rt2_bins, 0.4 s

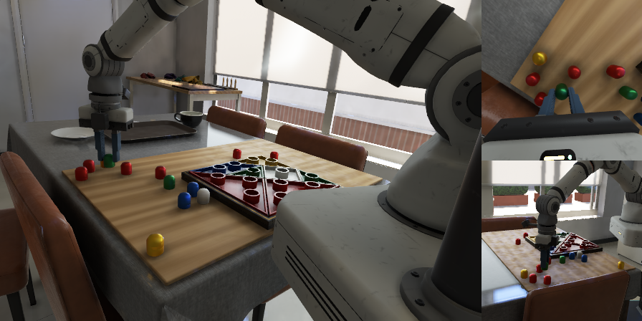R 578 457 65, 1 0 -100, -35 -94 0, 25. Camera -200 398 321, 89 -33 -32, -32 -94 9

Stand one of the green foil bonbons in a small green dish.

0 115 63 140 128 128 128 202
